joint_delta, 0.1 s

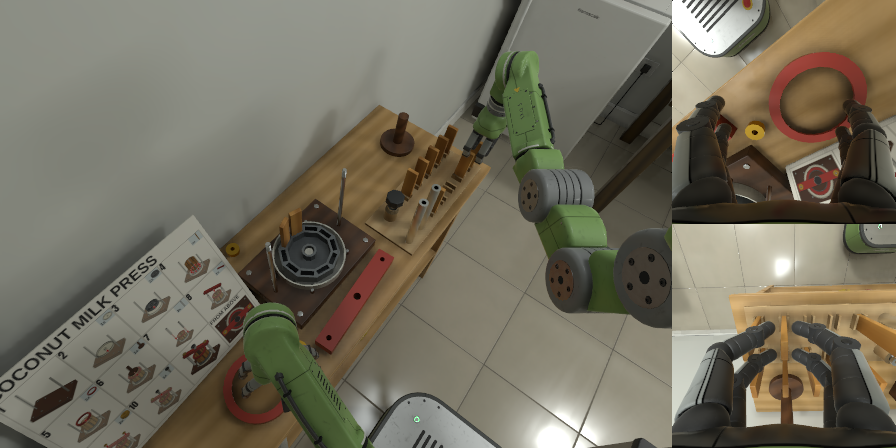R joints 50 24 49 29 134 129 -7, 429 -618 129, 0 1 -100, 0 100 1, 17, tips 19 -17 147, 18 17 146, -18 17 146, -18 -17 147. L joints -12 -5 34 86 117 152 3, 462 112 63, 0 0 -100, 58 81 0, 126, tips 18 74 147, 18 -74 146, -18 -74 147, -18 74 146. Torso joints 694. Base. Camera 293 222 928, 30 -45 -84, -78 -62 5

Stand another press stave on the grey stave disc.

R499497480512514474515500t500500501i500500499m500500500r500500500 L500500500499500500500500t500500500i500500500m500500499r500500500 B500500500
